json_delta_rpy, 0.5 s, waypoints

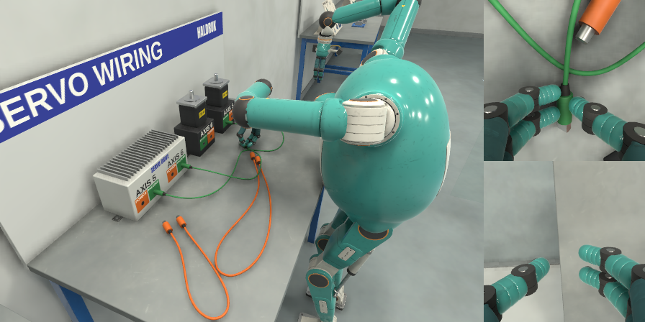R 266 -467 195, 1 1 -100, 0 100 1, 27, tips 0 -22 145, 12 21 147, -12 21 147. L 454 -45 21, 20 22 -95, 45 84 29, 7, tips 0 13 144, 12 -12 146, -12 -11 146. Base. Camera 20 980 699, 33 -75 -57, -92 -40 0

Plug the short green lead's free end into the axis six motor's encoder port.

{"right": {"position": {"x": 0.6, "y": -0.2, "z": -0.1}, "rotation": {"roll": -0.6, "pitch": -0.6, "yaw": -0.1}, "thumb": {"thumb_x": 0.0, "thumb_y": 0.0, "thumb_z": 0.1}, "index": {"index_x": 0.0, "index_y": 0.0, "index_z": 0.2}, "middle": {"middle_x": 0.0, "middle_y": 0.0, "middle_z": 0.2}}, "left": {"position": {"x": 4.6, "y": 7.2, "z": -1.2}, "rotation": {"roll": -17.5, "pitch": 9.2, "yaw": -2.0}, "grip": 0.02, "thumb": {"thumb_x": 0.0, "thumb_y": -1.8, "thumb_z": -0.1}, "index": {"index_x": 0.0, "index_y": 0.3, "index_z": -0.7}, "middle": {"middle_x": 0.0, "middle_y": 2.3, "middle_z": -0.2}}, "base": {"forward": 0.0, "left": 0.3, "turn_left": 0.0}}
